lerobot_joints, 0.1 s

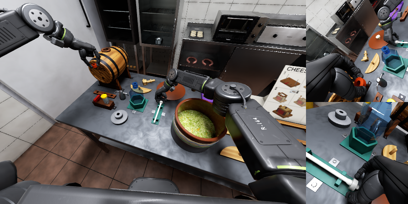R joints 83 10 -105 46 124 -63 -45, 587 -22 34, -27 -13 -95, 24 95 -20, 21, tips 13 15 105, 13 61 105, 5 36 63, -8 34 56, -18 33 50. L joints 121 62 -107 87 114 -65 -16, 563 305 303, 0 0 -100, -77 63 0, 16, tips 13 -22 105, 20 -50 106, 6 -52 106, -9 -36 47, -18 -36 43. Torso joints 700. Base. Head 3 49. Camera 133 6 547, 66 4 -75, 6 -100 0
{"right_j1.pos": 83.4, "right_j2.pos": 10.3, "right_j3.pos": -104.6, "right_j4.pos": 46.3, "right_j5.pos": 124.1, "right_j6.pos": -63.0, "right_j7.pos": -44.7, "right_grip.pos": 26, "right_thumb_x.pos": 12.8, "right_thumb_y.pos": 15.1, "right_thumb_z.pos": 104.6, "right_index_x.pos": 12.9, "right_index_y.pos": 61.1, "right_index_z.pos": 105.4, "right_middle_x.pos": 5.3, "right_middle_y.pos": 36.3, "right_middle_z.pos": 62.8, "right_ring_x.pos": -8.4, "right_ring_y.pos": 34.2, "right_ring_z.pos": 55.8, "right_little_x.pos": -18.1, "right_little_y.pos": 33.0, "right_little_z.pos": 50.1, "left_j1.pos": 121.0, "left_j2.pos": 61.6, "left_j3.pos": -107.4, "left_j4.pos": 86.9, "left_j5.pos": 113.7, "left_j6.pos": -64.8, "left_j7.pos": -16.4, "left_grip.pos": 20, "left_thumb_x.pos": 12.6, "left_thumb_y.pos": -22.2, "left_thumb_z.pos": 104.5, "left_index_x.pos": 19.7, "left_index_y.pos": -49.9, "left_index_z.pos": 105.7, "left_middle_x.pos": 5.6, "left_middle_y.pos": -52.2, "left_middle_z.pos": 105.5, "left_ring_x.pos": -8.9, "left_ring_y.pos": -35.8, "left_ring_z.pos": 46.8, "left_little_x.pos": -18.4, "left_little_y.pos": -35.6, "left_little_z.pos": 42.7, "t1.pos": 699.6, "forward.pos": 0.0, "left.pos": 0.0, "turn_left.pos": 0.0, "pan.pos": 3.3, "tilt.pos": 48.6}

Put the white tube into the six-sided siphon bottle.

{"right_j1.pos": 82.9, "right_j2.pos": 10.2, "right_j3.pos": -104.6, "right_j4.pos": 46.1, "right_j5.pos": 123.9, "right_j6.pos": -62.6, "right_j7.pos": -45.0, "right_grip.pos": 18, "right_thumb_x.pos": 12.8, "right_thumb_y.pos": 19.6, "right_thumb_z.pos": 104.6, "right_index_x.pos": 12.9, "right_index_y.pos": 56.1, "right_index_z.pos": 105.4, "right_middle_x.pos": 5.3, "right_middle_y.pos": 36.2, "right_middle_z.pos": 62.9, "right_ring_x.pos": -8.4, "right_ring_y.pos": 34.2, "right_ring_z.pos": 55.9, "right_little_x.pos": -17.2, "right_little_y.pos": 32.8, "right_little_z.pos": 49.6, "left_j1.pos": 121.0, "left_j2.pos": 61.6, "left_j3.pos": -107.4, "left_j4.pos": 86.9, "left_j5.pos": 113.7, "left_j6.pos": -64.8, "left_j7.pos": -16.4, "left_grip.pos": 1, "left_thumb_x.pos": 13.3, "left_thumb_y.pos": -37.2, "left_thumb_z.pos": 100.5, "left_index_x.pos": 18.7, "left_index_y.pos": -44.8, "left_index_z.pos": 103.8, "left_middle_x.pos": 5.4, "left_middle_y.pos": -43.3, "left_middle_z.pos": 101.9, "left_ring_x.pos": -9.1, "left_ring_y.pos": -36.0, "left_ring_z.pos": 46.5, "left_little_x.pos": -17.8, "left_little_y.pos": -34.8, "left_little_z.pos": 43.5, "t1.pos": 699.6, "forward.pos": 0.2, "left.pos": 0.0, "turn_left.pos": 0.0, "pan.pos": 3.2, "tilt.pos": 48.5}
